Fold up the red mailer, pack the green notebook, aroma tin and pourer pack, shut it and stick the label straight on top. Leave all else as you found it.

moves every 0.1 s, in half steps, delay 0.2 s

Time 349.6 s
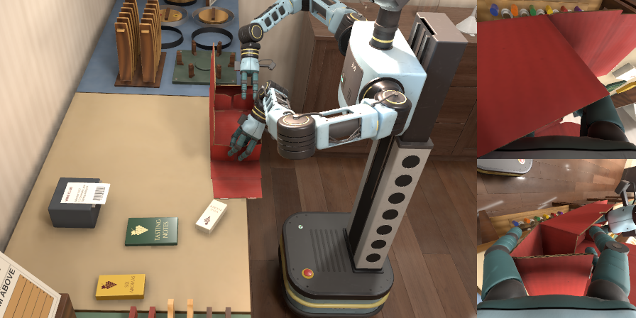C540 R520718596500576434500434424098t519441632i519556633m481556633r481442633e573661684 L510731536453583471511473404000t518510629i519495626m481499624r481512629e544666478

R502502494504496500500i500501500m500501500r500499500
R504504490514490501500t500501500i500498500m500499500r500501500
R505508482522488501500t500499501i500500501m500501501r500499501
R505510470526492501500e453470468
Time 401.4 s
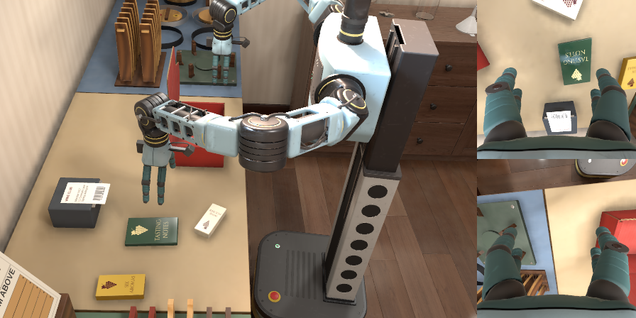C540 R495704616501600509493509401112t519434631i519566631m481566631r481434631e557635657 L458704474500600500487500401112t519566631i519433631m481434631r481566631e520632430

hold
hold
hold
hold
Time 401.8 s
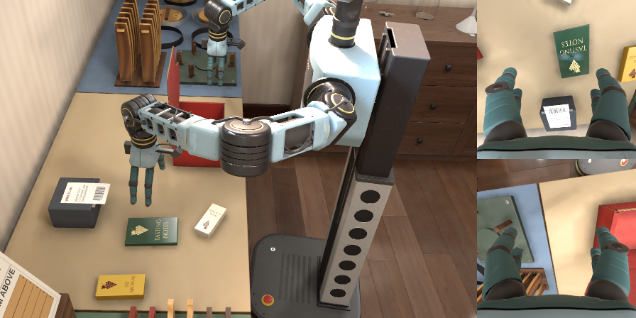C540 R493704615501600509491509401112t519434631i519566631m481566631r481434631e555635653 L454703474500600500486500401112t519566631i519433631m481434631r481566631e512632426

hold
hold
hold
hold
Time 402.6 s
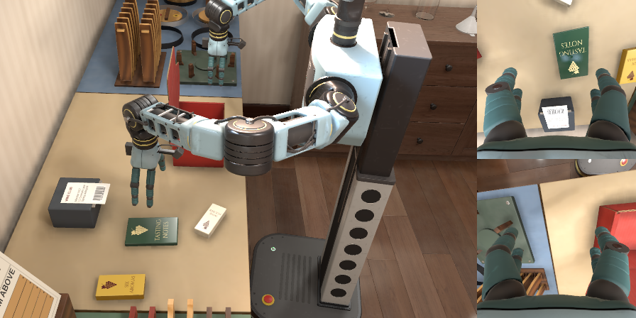C540 R493704615501600509492509401108t519438632i519563632m481562632r481437631e554635653 L454706471500600500491500400112t519565632i519434632m481435631r481565632e512632426

Rt500511500i500489500m500490500r500511500 L509592468t500489502i500518503m500517503r500483503
Rt500511500i500489500m500489500r500512500 Lt500488502i500518503m500518503r500482503
Rt500512500i500488500m500489500r500512500 Lt500506498i500490497m500491497r500509497
Rt500512500i500489500m500489500r500512500 Li500484495
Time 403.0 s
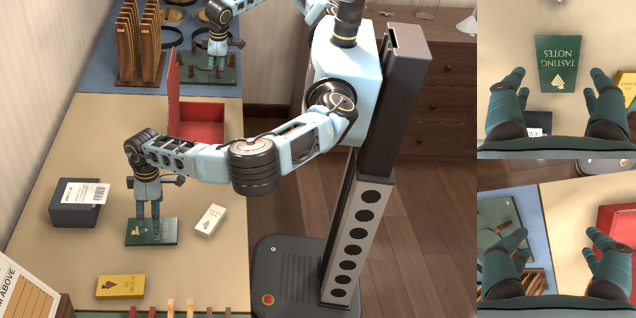C540 R493704614501600509492509401081t519453631i519550631m481550631r481451631e554636653 L455721461501600500506500400090t519556634i519449635m481449635r481551635e515640421

Rt500512500i500489500m500489500r500512500 Lt500511497m500483495r500517495
Rt500512500i500488500m500489500r500512500 L502500500t500504498
Rt500512500i500488500m500488500r500512500
Rt500511500i500488500m500488500r500512500
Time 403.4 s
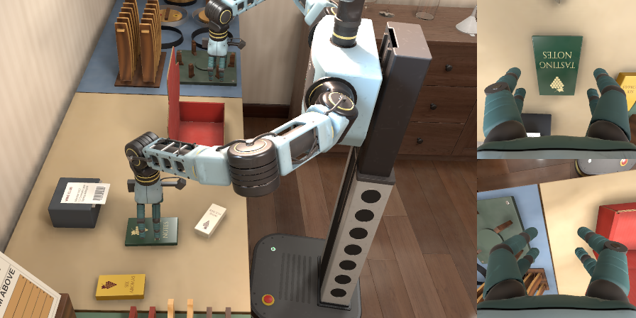C540 R493704615501600509492509401054t519467631i519537631m481537631r481464631e554636653 L455722461500600500506500400109t519563632i519438632m481438632r481562632e515641421

Rt500506500i500489500m500488500r500505500
Rt500503500i500494500m500494500r500505500
Rt500502499i500498499m500498499
Rt500506499i500494498m500494498r500509498 L502514500
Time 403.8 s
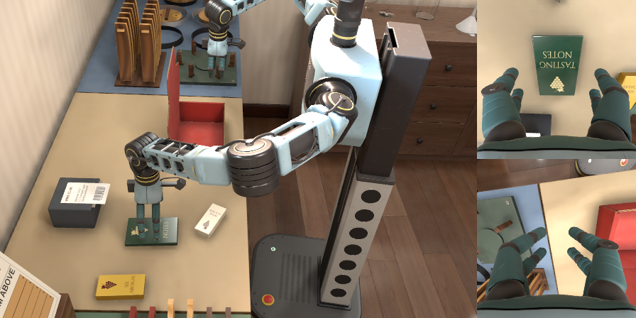C540 R493704615501600509492509401030t519478631i519524631m481524632r481475631e554636653 L455723461500600500506500400111t519564631i519436631m481436631r481564631e515641421

Rt500501500i500498500m500498500r500502500 L502540502
Rr500501500 L502562502
L502570502
Rt500498500 L502558500
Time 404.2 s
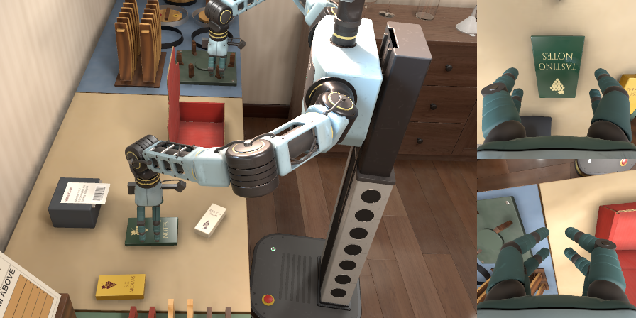C540 R493704615501600509492509401023t519481631i519520631m481520631r481480631e554636653 L455726462500600500506500400112t519564631i519436631m481436631r481564631e514641422

Rt500499500 L502536500
L502516500500498502500
hold
Lt500488500i500512500m500512500r500488500
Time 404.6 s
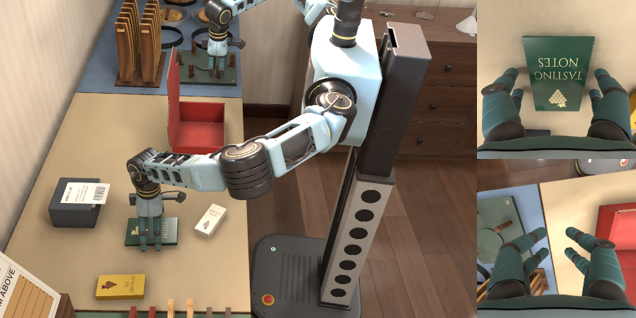C540 R493704615501600509492509401026t519479631i519521631m481521631r481479631e554636653 L455735462501600500506500400112t519564631i519436631m481436631r481564631e512645424

hold
Lt500489500i500512500m500512500r500488500
Lt500496500i500503500m500503500r500497500
Lt500496501i500506501m500506501r500494501
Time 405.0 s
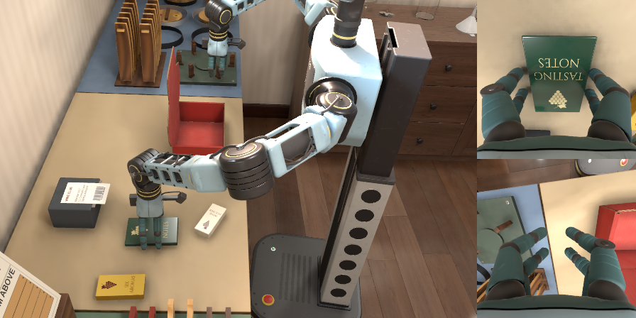C540 R493704615501600509492509401026t519479631i519521631m481521631r481479631e554636653 L455735462500600500507500400092t519554631i519446631m481446631r481555631e512645424

Lt500492500i500511501m500511501r500489501
Lt500491500i500515501m500515501r500485501
hold
Lt500492501i500514501r500487501
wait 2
L504474500
L502448500
L502412500
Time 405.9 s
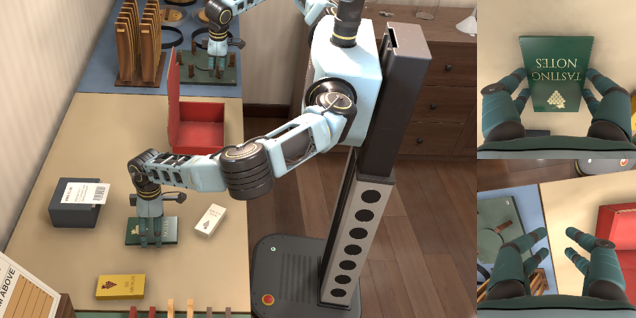C540 R493704615501600509492509401026t519479631i519521631m481521631r481479631e554636653 L455735462500600500507500400085t519550631i519449631m481449631r481551632e512645424

L504390502
L513378511500494500500
L523382527500486500500
L546410556500472498500e508468498
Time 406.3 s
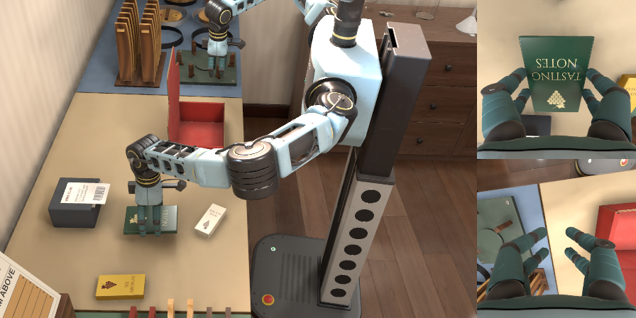C540 R493704615501600509492509401026t519479631i519521631m481521631r481479631e554636653 L455722462499600500507500400085t519550631i519449631m481449631r481551632e515642421

L570444585500458498500e498472506
L589472608500446498500e487474517
L599488620500438498500
L604496626500434498500
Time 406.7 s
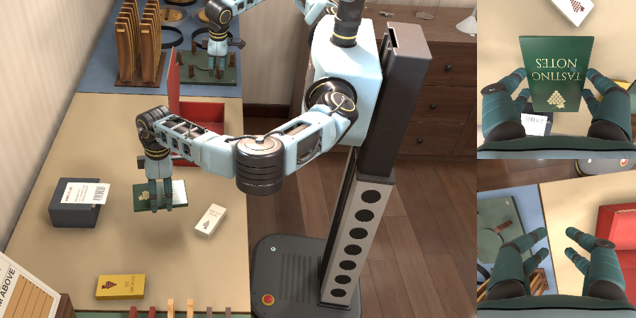C540 R493704615501600509492509401026t519479631i519521631m481521631r481479631e554635653 L464708474499600500527500404085t519550631i519449631m481449631r481551632e517636420

L606498628502434498500
L600500632502434498500
L590500634502434500500e438478585
L566500641502432500500e431474609
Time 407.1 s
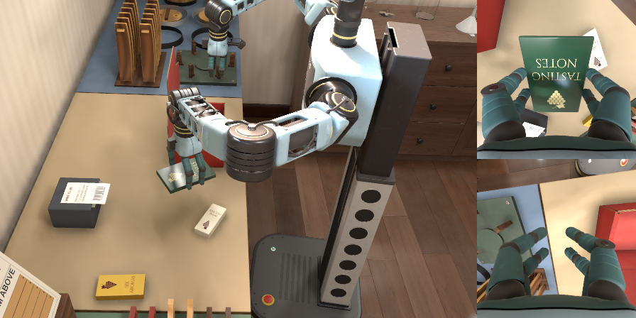C540 R493704615501600509492509401026t519479631i519521631m481521631r481479631e554635653 L478707491499600499555500417085t519550631i519449631m481449631r481551632e513634424

L542500646502432498500e431478625
L515500654502432498500e436488641
L497500660502434500500e445498653
L485500665502434500500e457506658
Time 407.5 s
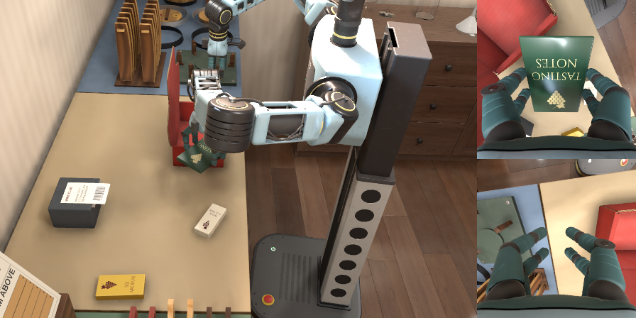C540 R493704615501600509492509401026t519479631i519521631m481521631r481479631e554635653 L487707513500600499582499443085t519550631i519449631m481449631r481551632e503630440

L481500667504434500500e471512661
L479500665504432502500e487516659
L481500657504436502500e500518650
L487500615504452502500e505520612
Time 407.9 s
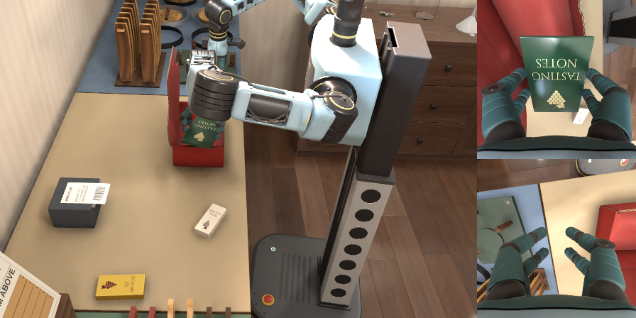C540 R493704615501600509492509401026t519479631i519521631m481521631r481479631e554635653 L484707539501600498597499476085t519550631i519449631m481449631r481551632e495630464

Le505514562
L499498526
hold
L502498500
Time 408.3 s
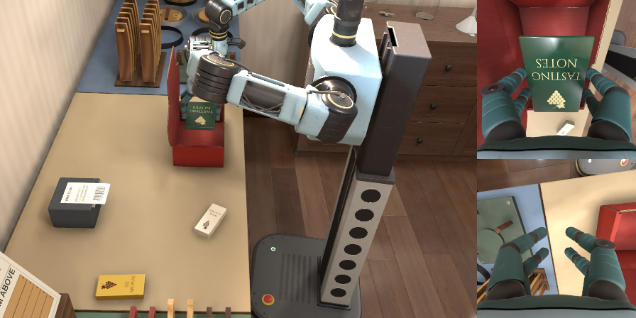C540 R493704615501600509492509401026t519479631i519521631m481521631r481479631e554635653 L482708557501600499600499500085t519550631i519449631m481449631r481551632e495633484

hold
L500518500
L496550498
L492580496
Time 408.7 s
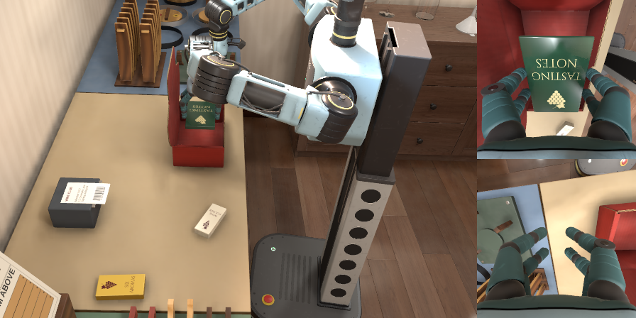C540 R493704615501600509492509401026t519479631i519521631m481521631r481479631e554635653 L482708557500600500600500501085t519550631i519449631m481449631r481551632e495633484

L494596494e497548516
L496598496
L500592498
L500578498
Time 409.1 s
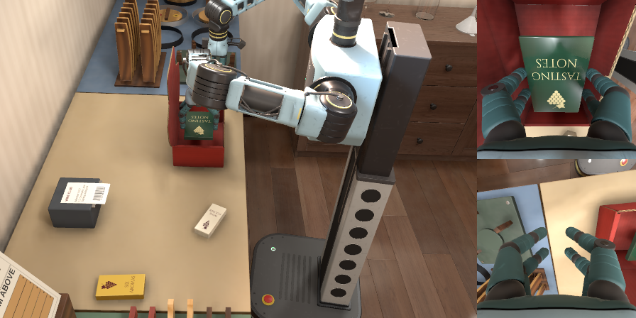C540 R493704615501600509492509401026t519479631i519521631m481521631r481479631e554635653 L480720557501600500600499501085t519550631i519449631m481449631r481551632e494638486

L502562498
L502542498t500496501i500507501m500507501r500494501
L502524496t500499500i500499500m500499500r500499500
Lt500502500i500498500m500498500r500502500
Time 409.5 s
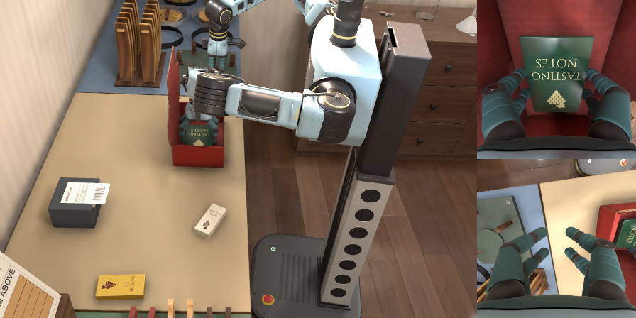C540 R493704615501600509492509401026t519479631i519521631m481521631r481479631e554636653 L480733557501600500600499501085t519550631i519449631m481449631r481551632e494646488

L502502498t500504500i500496500m500496500r500504500
Lt500505500i500496500m500496500r500505500
Lr500503500
L502498498r500502500
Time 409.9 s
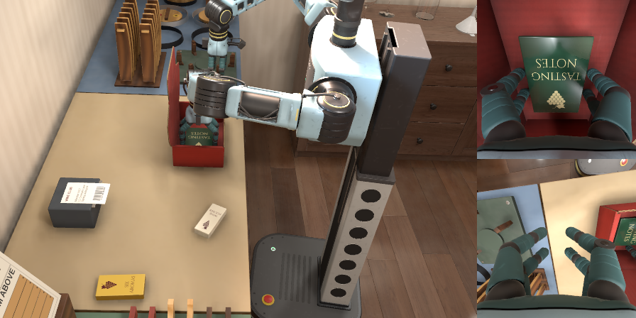C540 R493704615501600509492509401026t519479631i519521631m481521631r481479631e554636653 L480735557500600500600500501091t519553631i519446631m481446631r481553632e494647489

Lt500501500
Lt500501500r500501500
Lr500501500
hold
hold
hold
Lm500499500
L502498496
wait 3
L504450498
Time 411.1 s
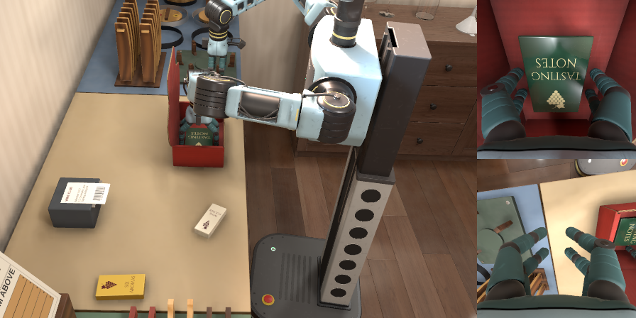C540 R493704615501600509492509401026t519479631i519521631m481521631r481479631e554636653 L480734557500600500600500501097t519557631i519443631m481443631r481557632e494647488

L508402496e499442482
L511372485500504500500e499424470
L517374469500508500500t500496500i500504500m500505500r500496500
L519398441498516500500m500509500
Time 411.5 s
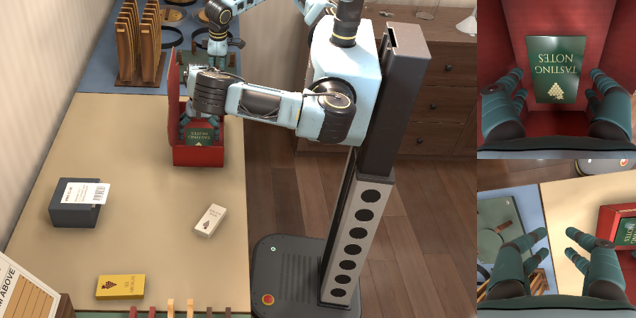C540 R493704615501600509492509401026t519479631i519521631m481521631r481479631e554636653 L480726557500600500600500501097t519557631i519443631m481443631r481557632e494644487

L520426413498524500500t500496500i500504500m500504500
L523454381498534498500t500496500i500504500m500504500r500496500
L526474359500540498500t500496500i500504500m500503500r500496500e512474367
L527488347498544498500t500496500i500504500e524480355
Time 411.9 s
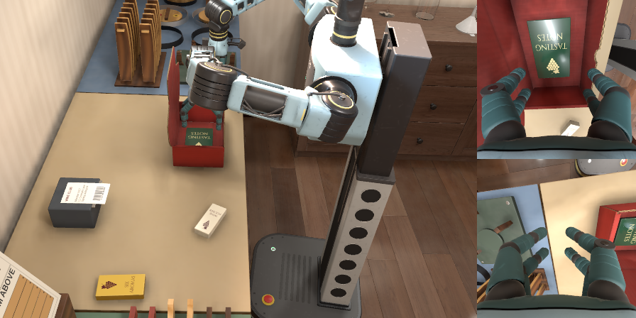C540 R493704615501600509492509401026t519479631i519521631m481521631r481479631e554635653 L483710548499600500600501492090t519553631i519447631m481449631r481553632e494633477

L527494343498546498500t500500499i500501500m500501500r500500499e536488354
L519496343498546498500t500496500i500506500m500506500r500494500e548500354
L507498346498546498500t500499500i500502500m500501500r500498500e558508359
L485500346498546498500t500496500i500505500m500505500r500495500e566516369
